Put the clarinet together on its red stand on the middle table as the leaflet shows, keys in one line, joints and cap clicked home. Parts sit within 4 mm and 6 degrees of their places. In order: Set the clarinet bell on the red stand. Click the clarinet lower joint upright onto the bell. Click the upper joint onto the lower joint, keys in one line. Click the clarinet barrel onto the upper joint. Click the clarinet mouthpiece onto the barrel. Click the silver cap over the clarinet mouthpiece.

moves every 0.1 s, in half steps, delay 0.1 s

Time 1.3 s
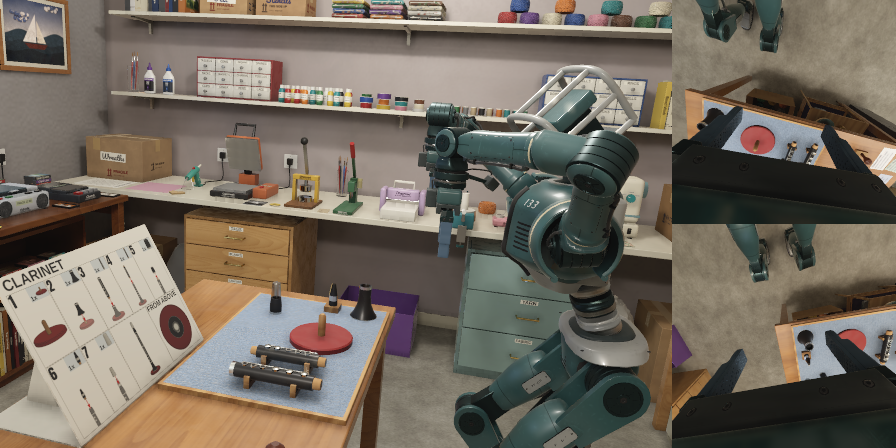C513 R566566601500600499481499402110e596524670 L560578528501600500482500402110e605522467

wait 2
L499500498
L500498494502496500500
L499496487504494501500
L500496484503492503500e518508486
L499498479505490503500e522510485
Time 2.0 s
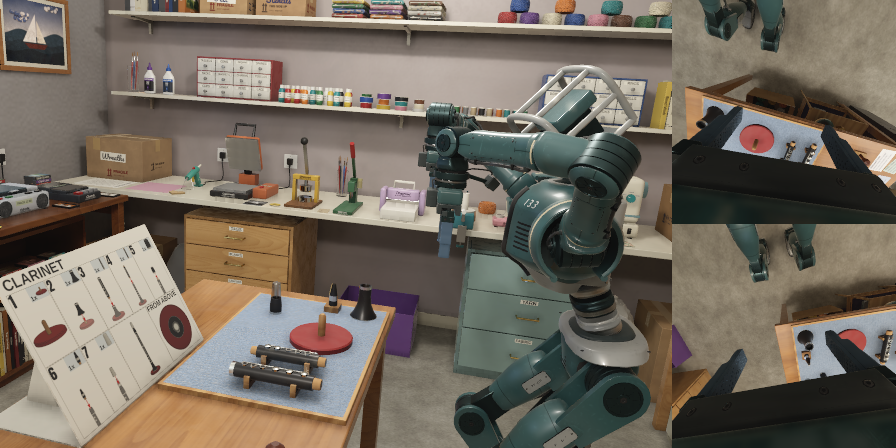C513 R566566601500600499481499402110e596524670 L560578526500600502485502401110e607524465

L500496477505488503500e525514482
L499496473508488502500e526520478
L499498471510486502500e527524476
L501500471512486503500e528532472
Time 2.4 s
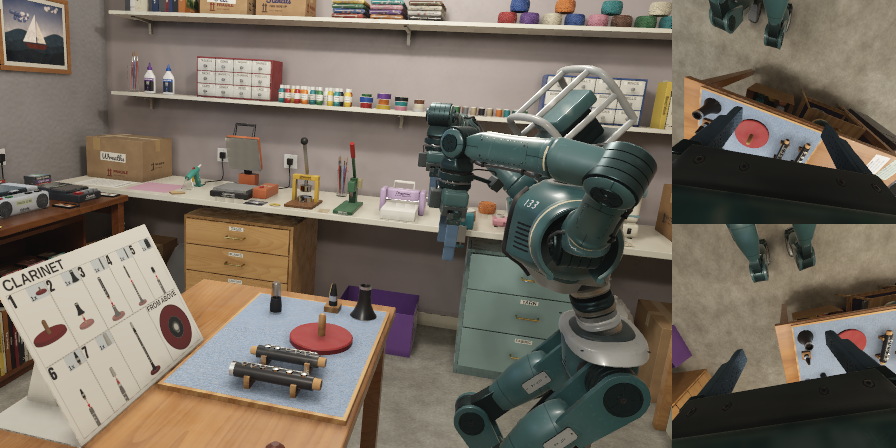C513 R566566601500600499481499402110e596524670 L560577521498600506493506400110e613528461

L503502472512486503500e528536472
L503504472514486502500e528540472
L503506474516486500500e525546473
L501510480516488500500e519552474
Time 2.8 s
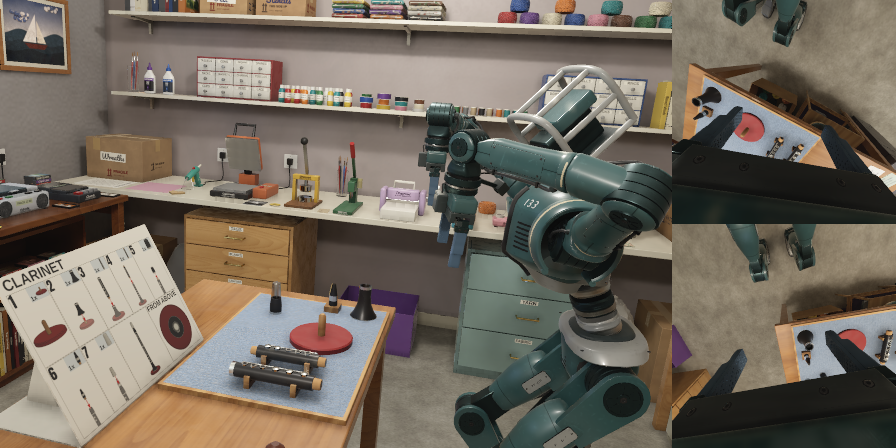C513 R566566601500600499481499402110e596524670 L560577515495599516503516401110e618537455

L502512486516490500500e515556475
L502514492518492501500e510558478
L500516498519494499500e503562478
L499516506519496499500e492564483
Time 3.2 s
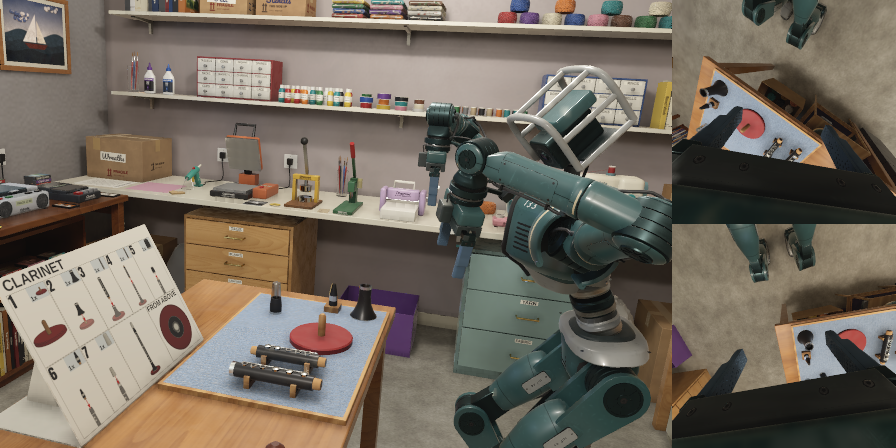C513 R566566601500600499481499402110e596524670 L561580512493596529510529405110e620549450

L498518514517500498500e485562488
L498516522517504498500e477556494
L496516530515508498500e468556496
L495512536513510497500e456552501
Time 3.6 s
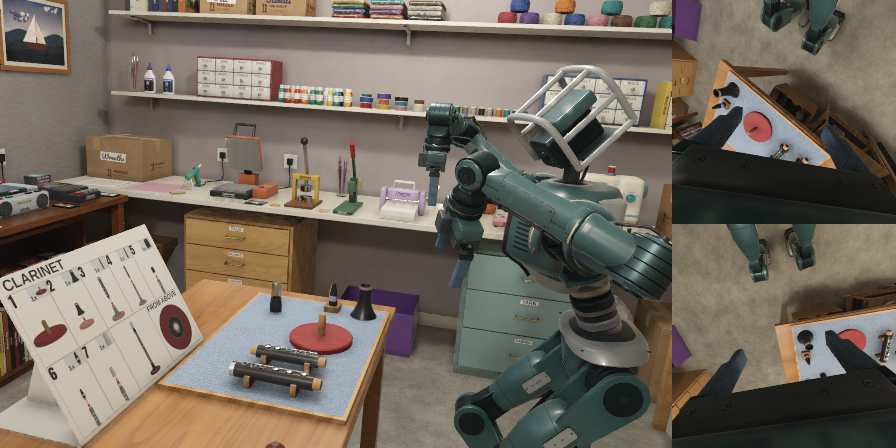C513 R566566601500600499481499402110e596524670 L560584517495591542509542410110e616561448

L495510544511512499500e451546506
L496508548508514500500e448540511
Re500498502 L499504551504516501500e442528516
Re500502500 L499502551502518500500e441514520
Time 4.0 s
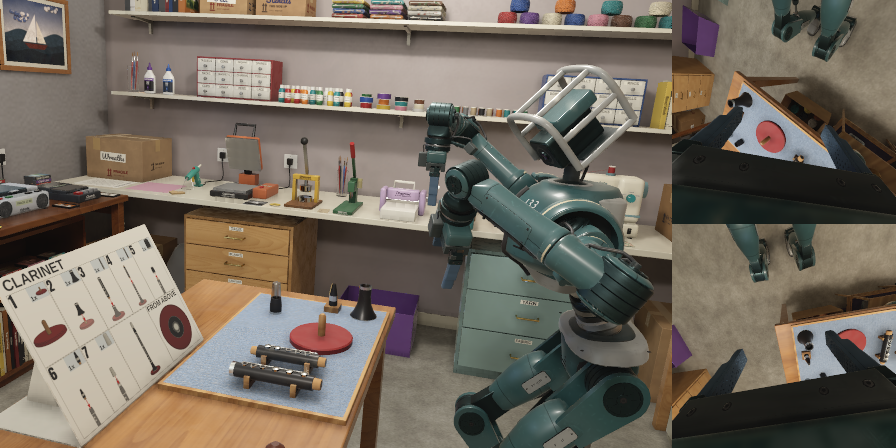C513 R566566601500600499481499402110e596523670 L560585525499588548502548412110e605570450

Re502504500 L500498556498520501500e436504523
L502496556495520503500e433498526
Re500498498 L504496549490518506500e444488527
L505498545488518507500e449476530
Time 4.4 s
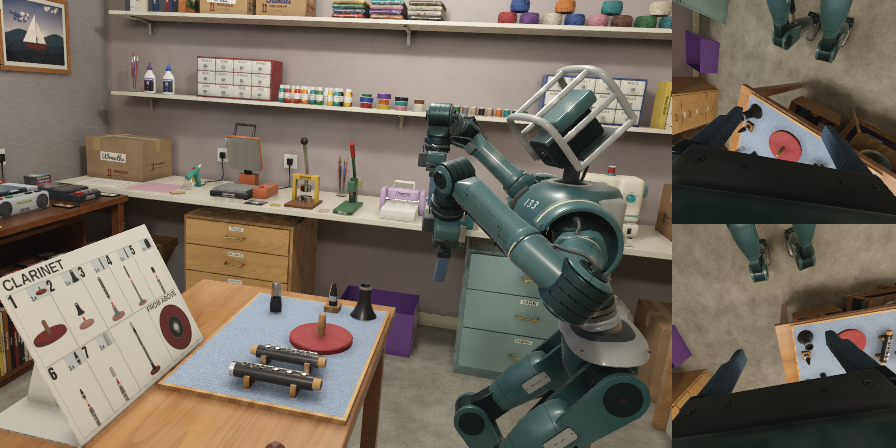C513 R566566601500600499481499402110e596524670 L560585536505589545490546412110e592569456

L506496541486516507500e451472529
L505496536486514507500e458468528
L505496530483512508500e462464529
L504496526483512510500e468458529
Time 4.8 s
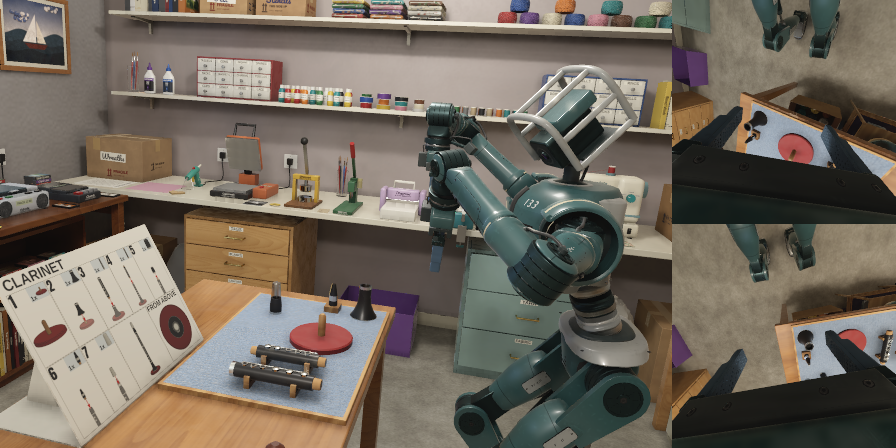C513 R566567601500600499481499402110e596524670 L561585544505593535477535409110e582563462

L505496522483510510500e474454529
L502496517483508508500e481454526
L501498513483506508500e485456525
L500496508483504508500e488460522
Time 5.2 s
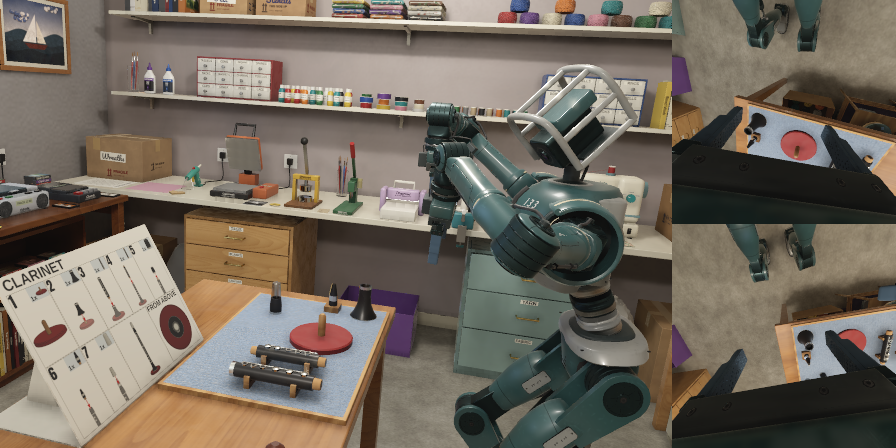C513 R566567601500600499481499402110e596524670 L561584549500598521468520407110e578553467

L501496504485502509500e493462521
L500498502485502509500
L498498501488502507500e497472514
L498498501490502506500
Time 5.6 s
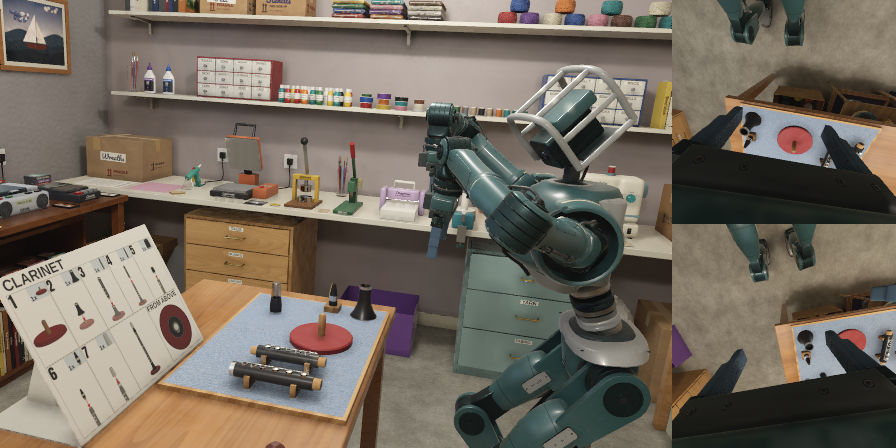C513 R566566601500600499481499402110e596524670 L561583549494599511466508406110e576546471

L500496502493500504500e502476509
L500498500495500503500
hold
hold
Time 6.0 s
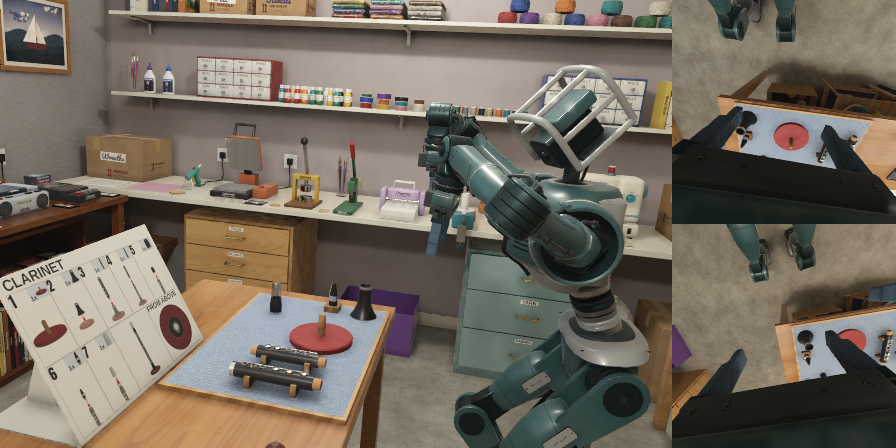C513 R566567601500600499481499402110e596524670 L561583549492599507466504406110e577543473

hold
B501501500
B503505499
B505510499
B508516498
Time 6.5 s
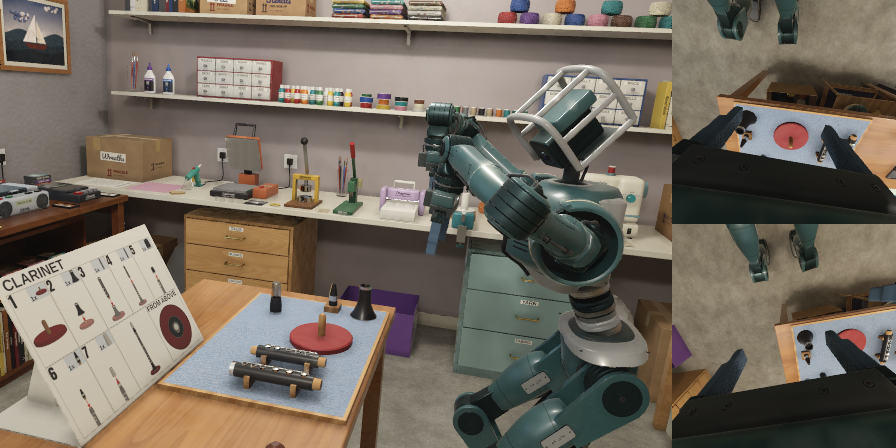C513 R565566601499600499481499402110e595524669 L560583549492599507465504406110e575543471

B510521497
B513525496
B515528496
B517531496
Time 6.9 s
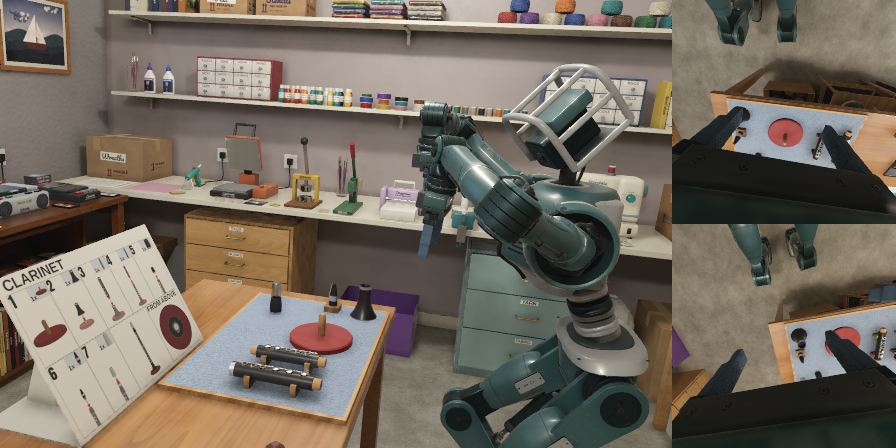C513 R558566592499600499480499402110e589524660 L553583540492599507464504407110e567543463

B518534496
B519537495
B519538495
B520538495
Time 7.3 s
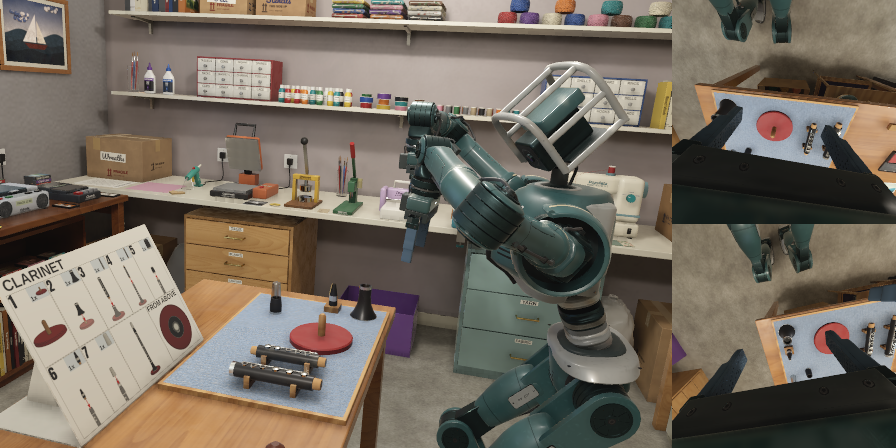C513 R549566581500600499479499402110e580524648 L543583530492599508463504407110e555543451

B520538495
B520538495
B518536495
B517533495
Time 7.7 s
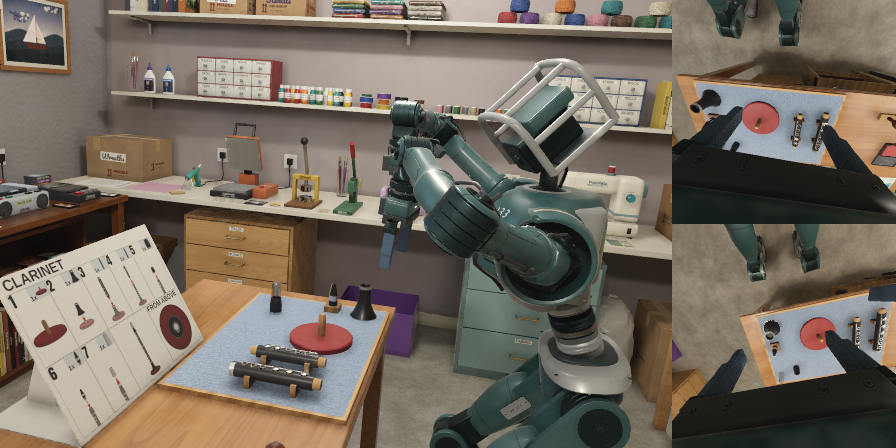C513 R536566567500600499477499403110e570524635 L530583515492599508462504408110e542543438

B516530496
B514527497
B512523497
B510519497
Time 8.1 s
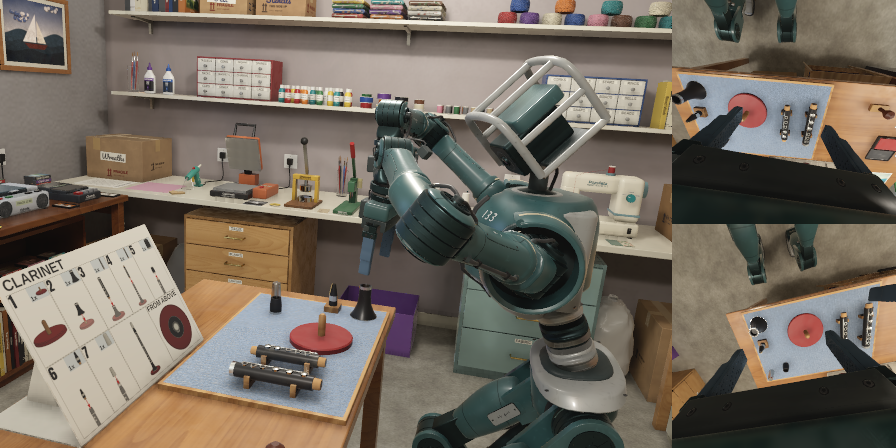C513 R529567559500600499476499403110e562524626 L522583507493599508461504408110e533543429

B507514498
B504509499
hold
hold
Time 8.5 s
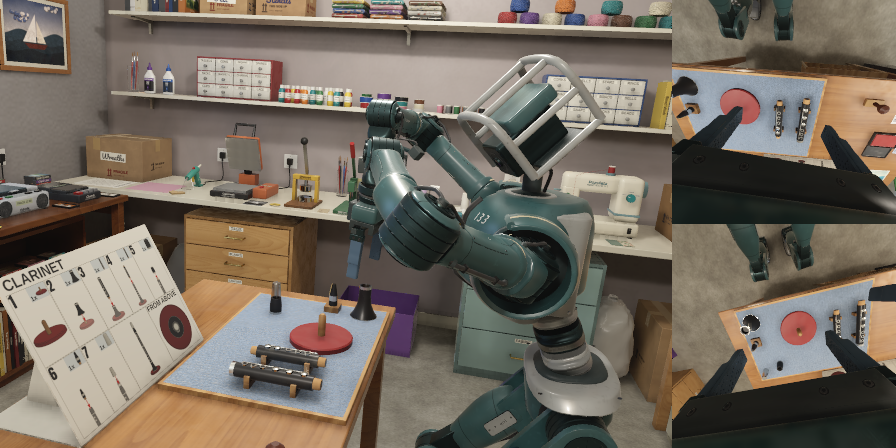C513 R526566555500600499476499403110e559524622 L518583503493599508460504408110e529543426

hold
R497506520 L502508523501504502460
R494514542 L506520549504508507460
R491522568 L511530579505512512460
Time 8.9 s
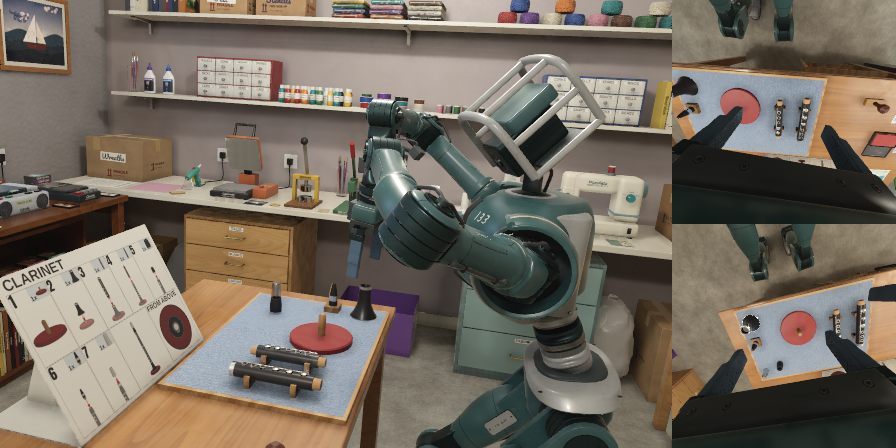C513 R525567557499600499476499403110e561525626 L519584506491599509459505409110e527543429

R491526584 L513536596507514514500e459482572
R488528594 L514540607511516515500e458482584
R488530596 L515542611511516515500e460486593
R488532596 L515542611511516515460e462492600
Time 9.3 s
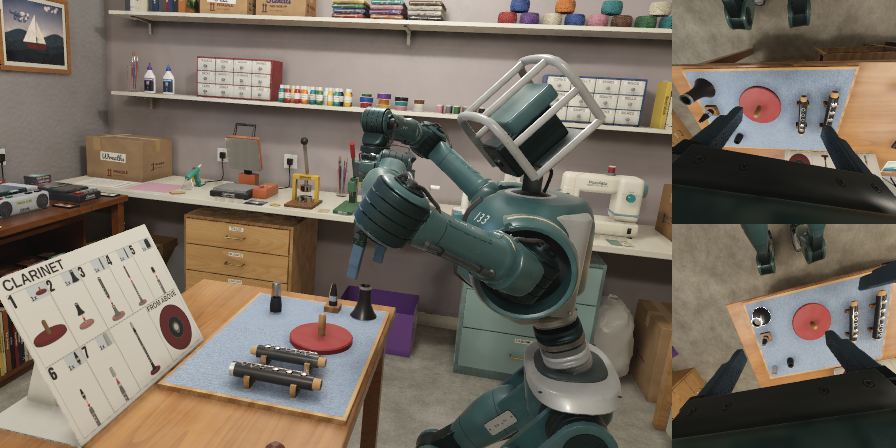C513 R523573575499600499476499403110e567532638 L521592526483597515449505414100e518539446

R488532596 L515542611511516515460e467498605
R488530594 L515540611511516515500e475500607
R491526584 L516540609511516515500e483504609
R493520566 L517540610509516515500e489508609
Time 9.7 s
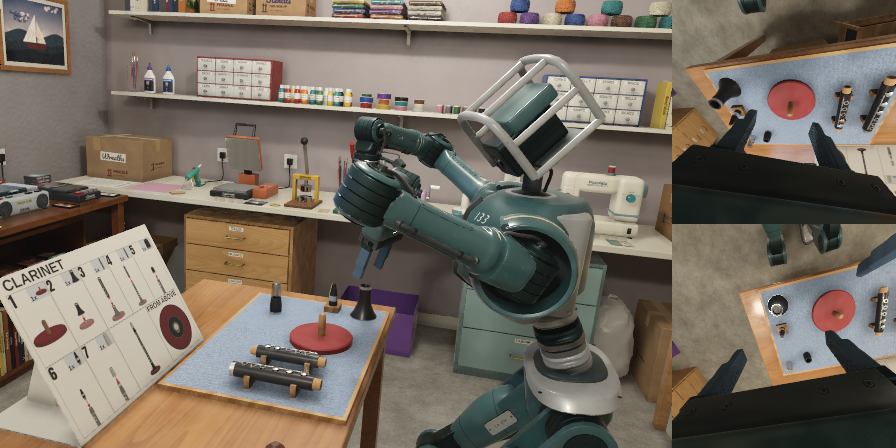C513 R520579595499600499476499403110e574540648 L525600549475594524439504421064e513539469

R495514544 L517540610509516515500e495514608
R498508522 L516540609511514515500e502518606
R498502508 L516540609511514515500
L515542605509516515500
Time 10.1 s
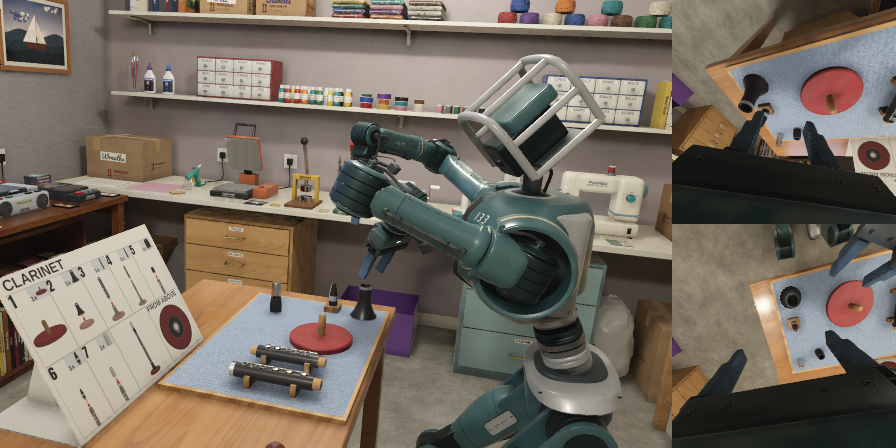C513 R519582603499600499476499403110e577542651 L528609572469589533431502428056e513542492

L510544599509514513500
L500542572506508508500
L491536543503504505500
L491520518
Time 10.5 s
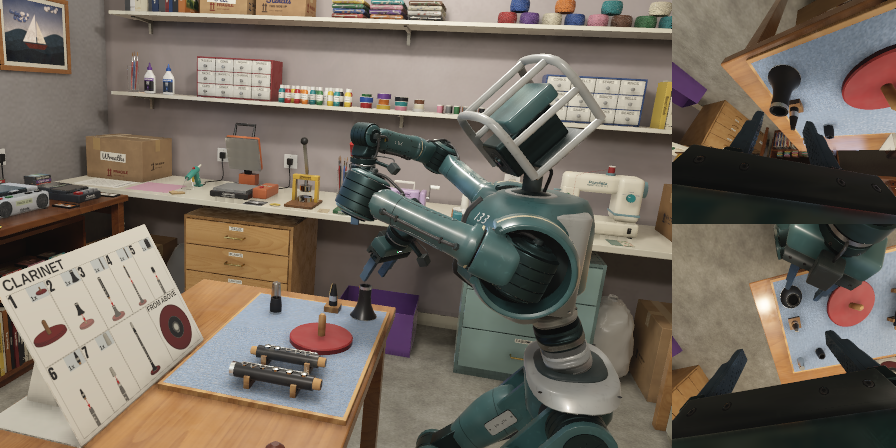C513 R519582603499600500476499403110e577542650 L530618589465585539425500434056e515549505

L495508505
hold
hold
hold
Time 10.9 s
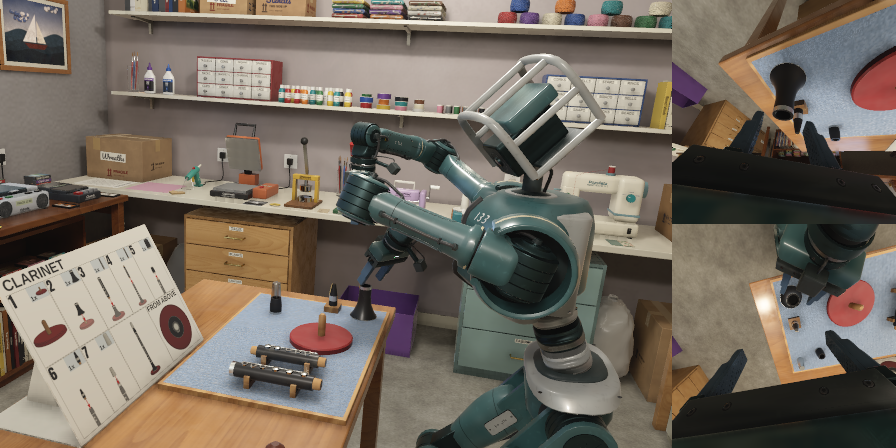C513 R519581603499600500476499403110e577542650 L529620591465585540425500434056e515549506

hold
L498498500
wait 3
L497516505
L495530511
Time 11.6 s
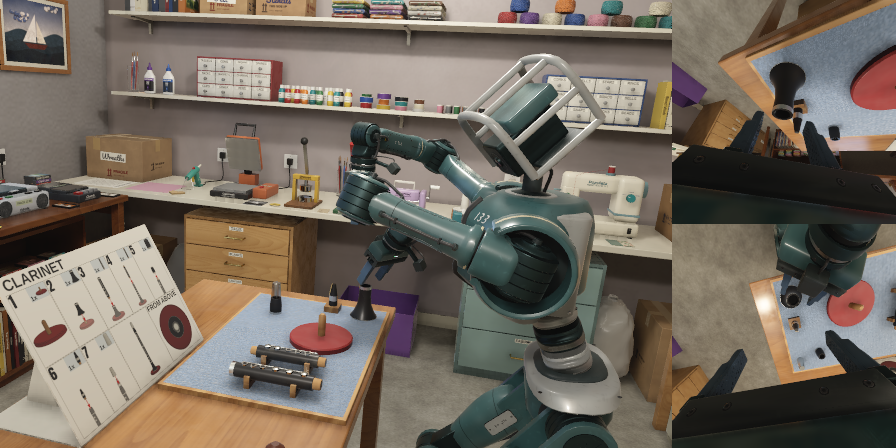C513 R519581603499600500476499403110e577542650 L529619591465585540425500434056e515550506

L494538515
L490534514
L488530514
L489524512
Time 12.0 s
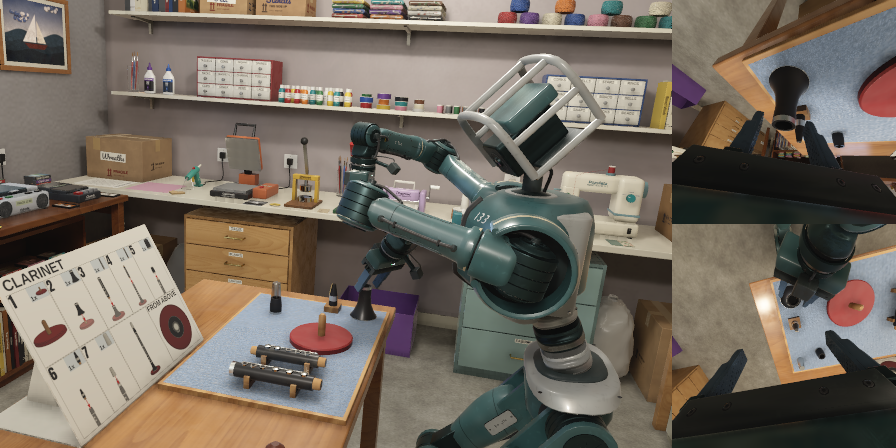C513 R519581603499600500476499403110e577542650 L527627594465585540425500434056e516554509

L494516507
hold
hold
L500498500500500500460
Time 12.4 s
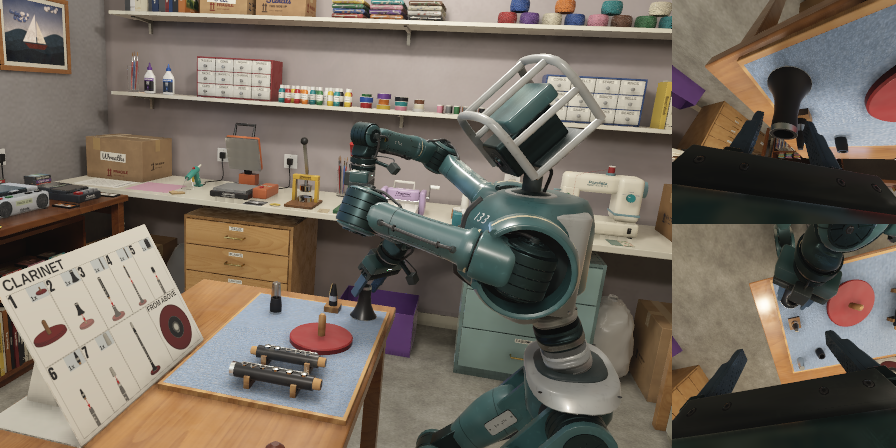C513 R519581603499600500476499403110e577542650 L526630595465585540425500434056e516556510

L500498500500500500460
L500500500500500500460
L500500500500500500460
L500500500500500500466
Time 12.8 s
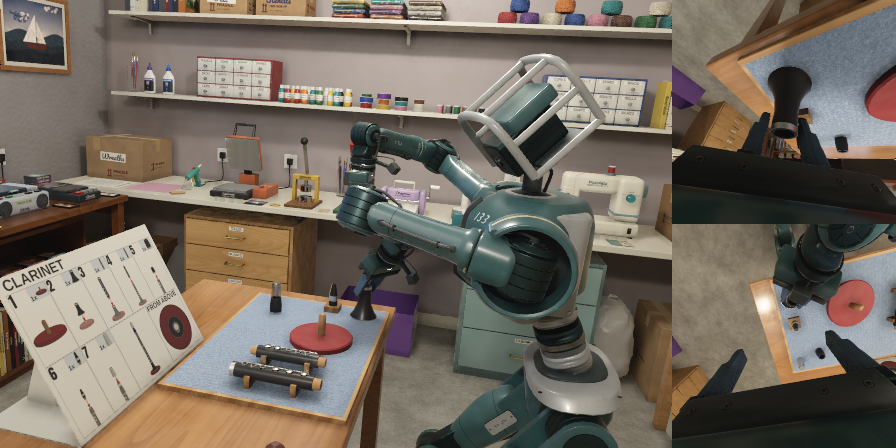C513 R519581603499600500476499403110e577542650 L526629595465585540425500434033e516556510

hold
hold
hold
L499478496
L494456490
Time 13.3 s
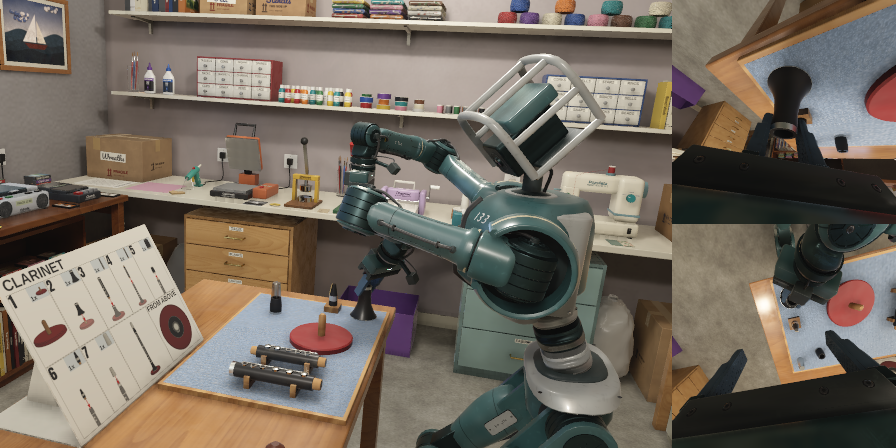C513 R519582603499600499476499403110e577542650 L526628595465585540425500434032e516555509

L481442468
L468440447
L458442431
L455448427
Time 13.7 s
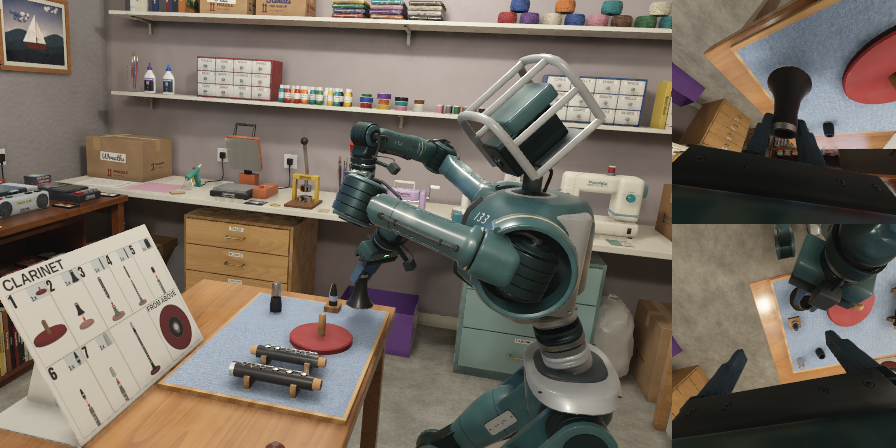C513 R519581603499600499476499403110e577542650 L520616585465585540425500434032e513547497

L451454424
L449458423
L446464420
L446474420
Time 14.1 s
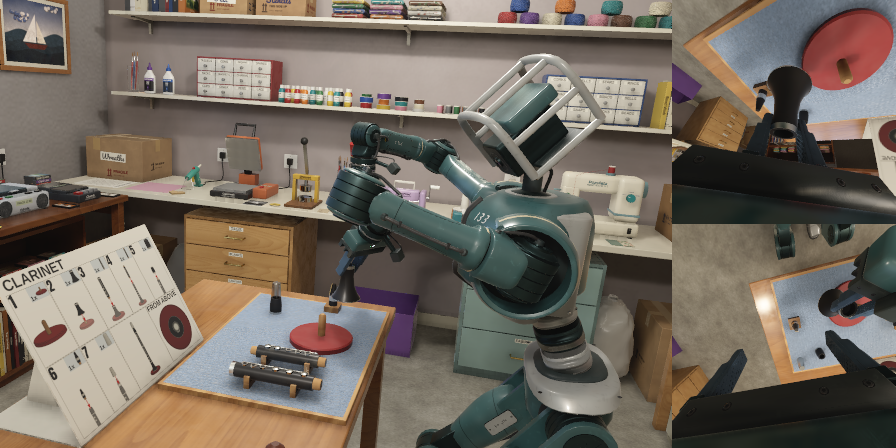C513 R519581603499600499476499403110e577542650 L510607569465585540425500434032e511543476

L445488424498498501500
L447504431
L462518453
L480524474e502510478
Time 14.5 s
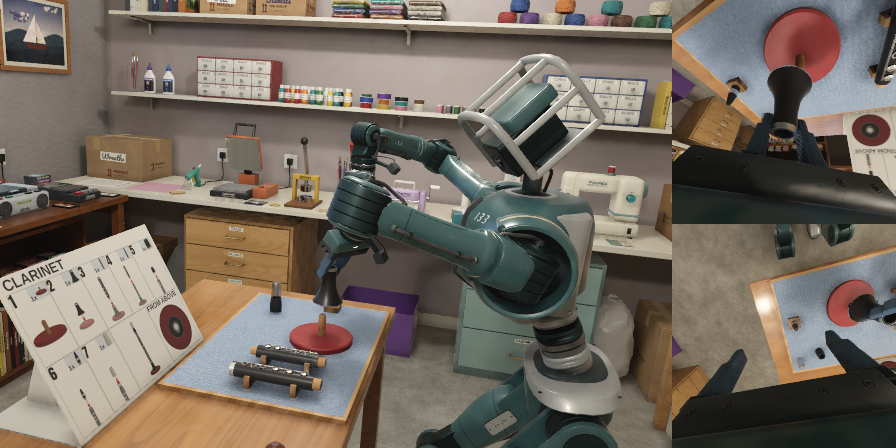C513 R519581603499600500476499403110e577542650 L500608555464585539425499434032e511545461

L494516492
hold
hold
L500504500500500498500
L502512500
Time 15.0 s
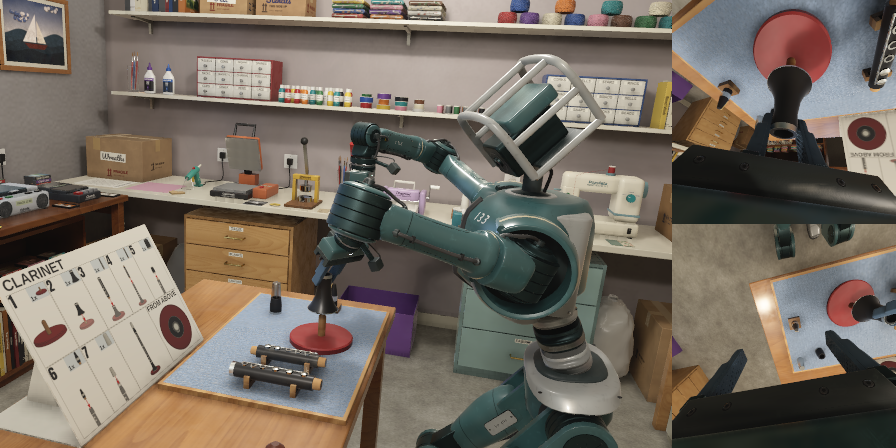C513 R519581603499600500476499403110e577542650 L499609554464585539425499434032e511546460

L502530500
L502546500
L500552500
L500548500
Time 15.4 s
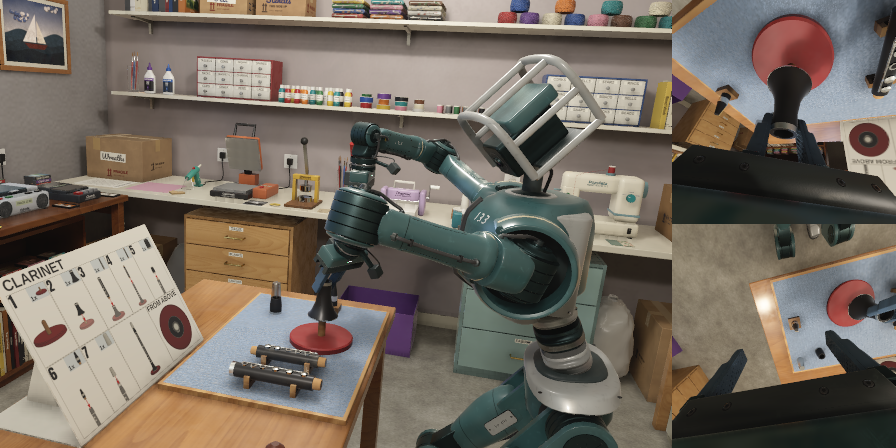C513 R519581603499600500476499403110e577542650 L499616554465585539425500434032e510550461

L500538500
L500530500
L500522500
L500518498
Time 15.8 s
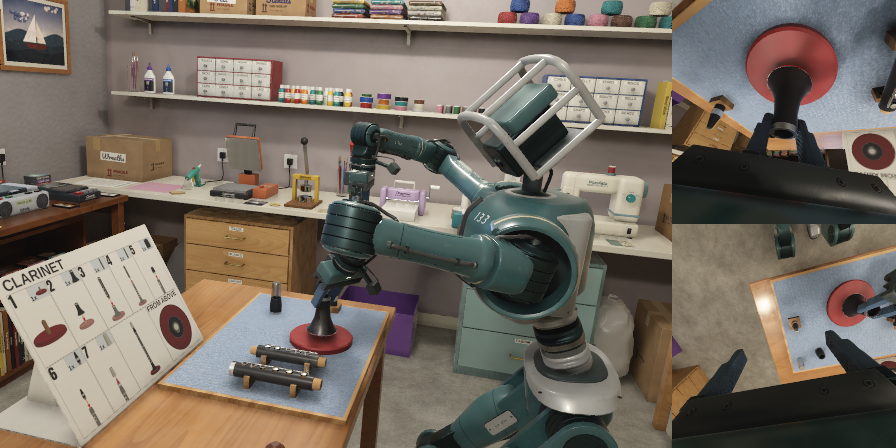C513 R519581603499600500476499403110e577542650 L499624554465585539425500434032e509555462

L500512498
L500508498
hold
hold
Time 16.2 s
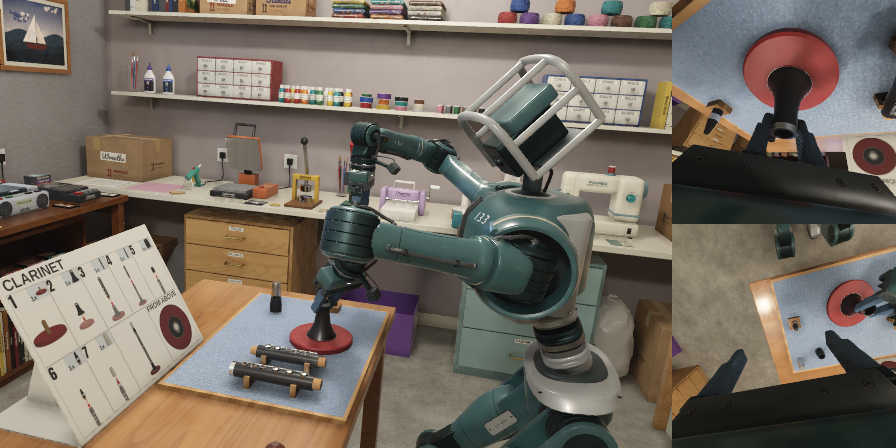C513 R519581603499600500476499403110e577542650 L500626554465585540425500434032e509556462

L500502500
L500500500500500500519
hold
hold
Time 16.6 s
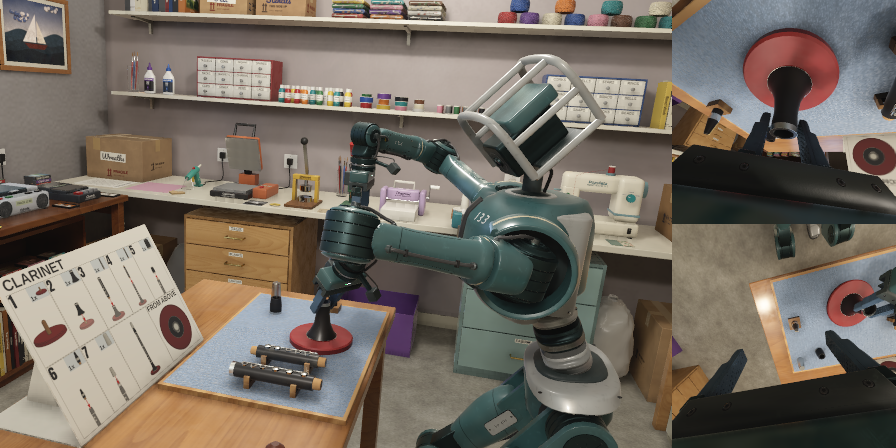C513 R519582603499600500476499403110e577542650 L499626554465585540425500434047e509556462

L500498500
L500494498
L509476490
L516458477
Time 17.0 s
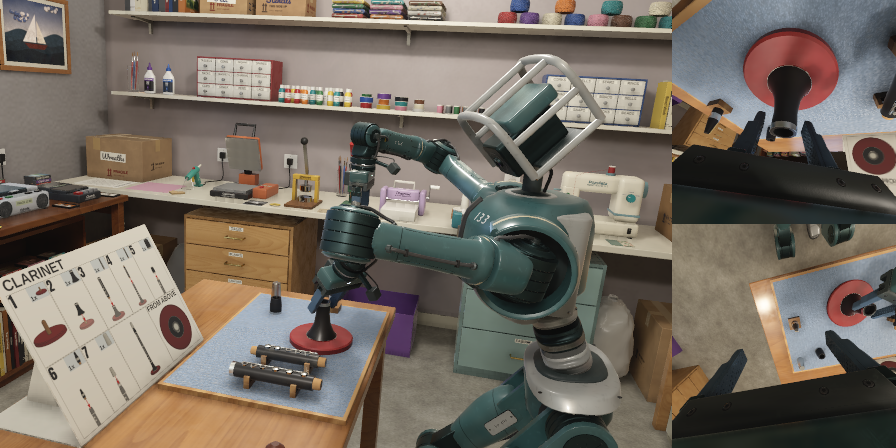C513 R519582603499600499476499403110e577542650 L501623553465585540425500434051e509554461

L515452465498500500500
L506462454497498497500
L493480447493492488500e519476457
L482498440489488479500
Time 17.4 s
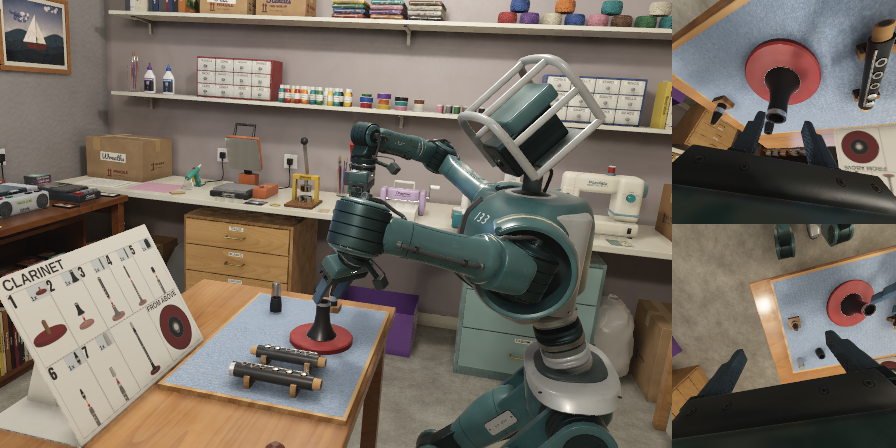C513 R519581603499600499476499403110e577542650 L502616544467587537427501432051e513549452

L471512427484486473500
L464522413483484471500
L460524407481482468500
L461524410481482468500
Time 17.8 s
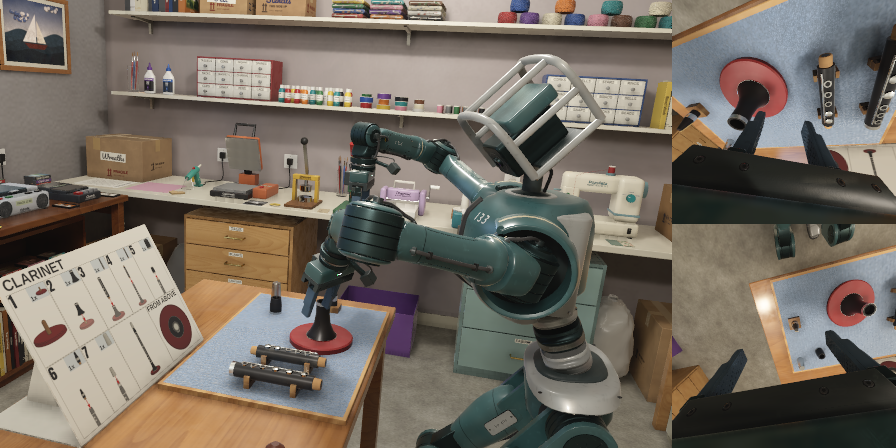C513 R519581603499600499476499403110e577542650 L495620527482596523436507424051e516551442

L464520414481482468500
L468518422481482470500
L474514431481482470500e498506501
L478512439481482470500e496500507
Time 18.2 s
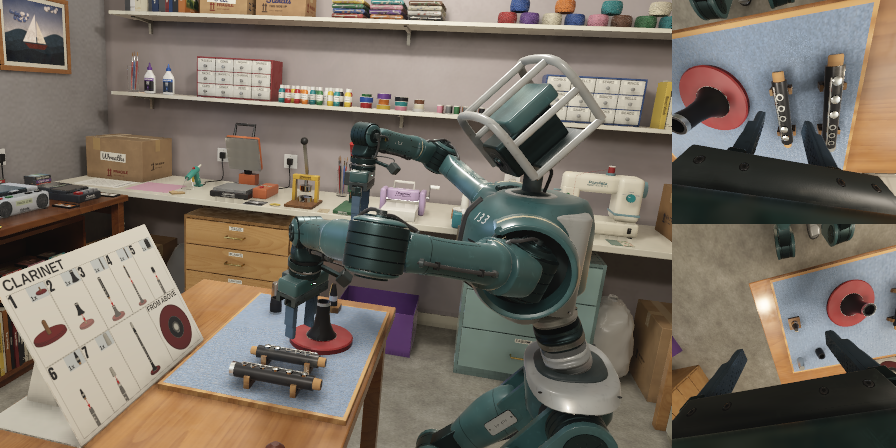C513 R519581603499600500476499403110e577542650 L488624511502600509448509415051e517554439

L482508448481482470500
L487506455481482470500
L493504463481482470500
L497502470481482470500
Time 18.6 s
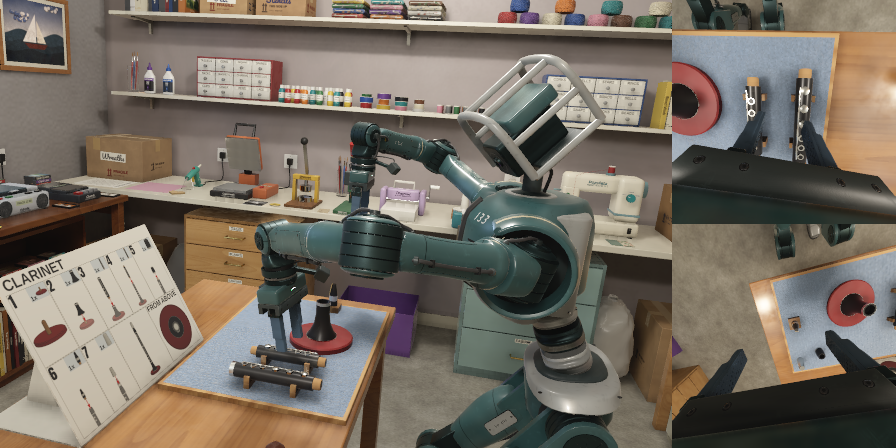C513 R519582603499600500476499403110e577542650 L485625501524597498461507408051e515555443

L500502477481484468500
L501502480483484471500
L502502484484484475500
L501504488487488480500
